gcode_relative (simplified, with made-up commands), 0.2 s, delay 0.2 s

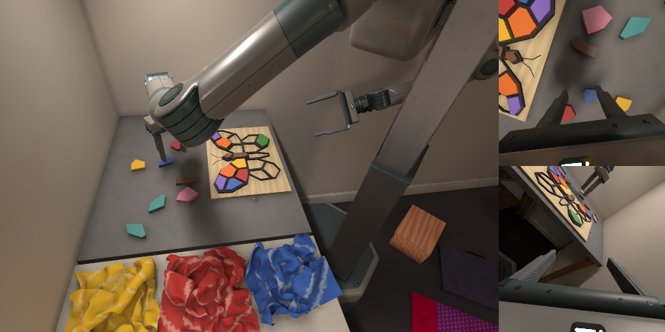R 233 -85 57, 74 54 -41, 65 -39 66, 128. L 512 427 39, -1 -1 -100, 16 99 -1, 69. Base. Camera -126 853 691, 42 -59 -69, -78 -62 5

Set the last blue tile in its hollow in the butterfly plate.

T2 G91 G1 X2.0 Y2.1 Z-3.9 A-0.2 B-0.3 C0.3 S68.8
